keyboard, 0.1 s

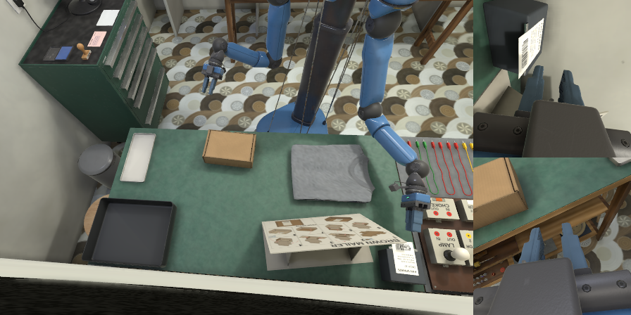R -200 945 839, -32 53 -78, -92 0 38, 26. L 587 952 165, -24 21 -95, -2 -98 -21, 24. Base. Camera 1088, -5 90 44, 100 6 0

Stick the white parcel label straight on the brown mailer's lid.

L> a1 f9 k2 e1
